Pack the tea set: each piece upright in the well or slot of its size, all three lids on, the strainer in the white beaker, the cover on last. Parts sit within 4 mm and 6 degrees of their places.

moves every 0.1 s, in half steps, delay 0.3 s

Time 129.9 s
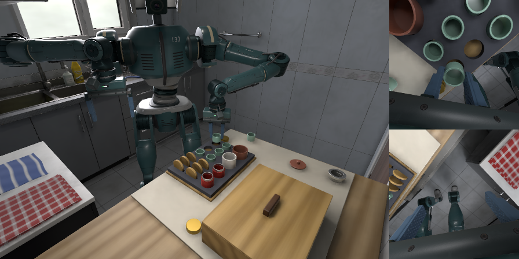C528 R432572411500600501403500476110e358519425 L520616447500600500402500521036e587546480

L500500500
hold
L500502500
L502506500500500498500
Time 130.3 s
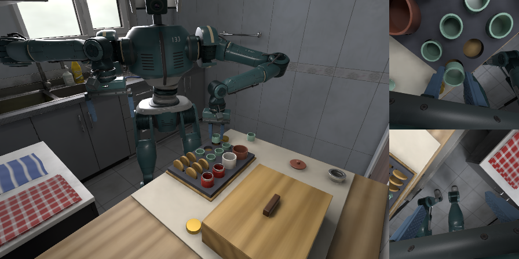C528 R432572411500600501403500476110e358519425 L520616447500600500402500521036e587546481

L502508500
L500510500
L500510500
L500510498
L500510498
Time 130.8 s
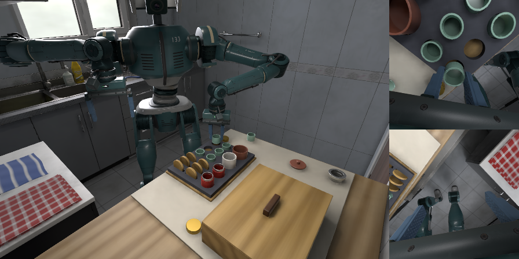C528 R432572411500600501403500476110e358519425 L520618447500600500402500521036e586547480

L500510500
L500508502
L500508500
L500510500
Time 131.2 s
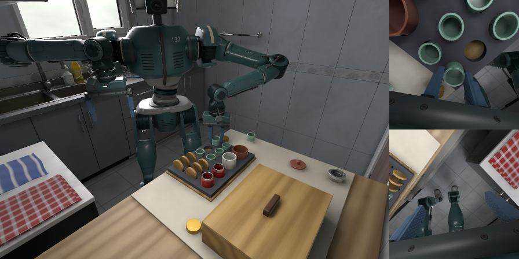C528 R432572411500600501403500476110e358519425 L520620447500600500402500521036e586548480

L500510500
hold
hold
hold
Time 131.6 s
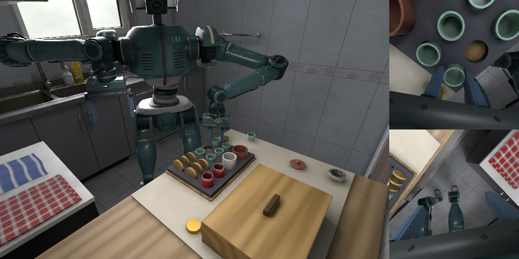C528 R432572411500600501403500476110e358519425 L520622447500600500402500521036e586549480

L500500500500500500510
L500500500500500500506
hold
hold
L500490500
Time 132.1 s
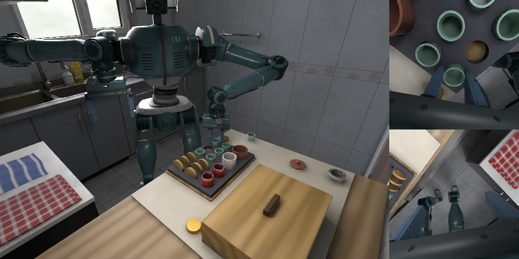C528 R432572411500600501403500476110e358519425 L520622447500600500402500521042e586549480

L500466500
L516452497500496500500
L547454493500486500500
L574464491500478500503
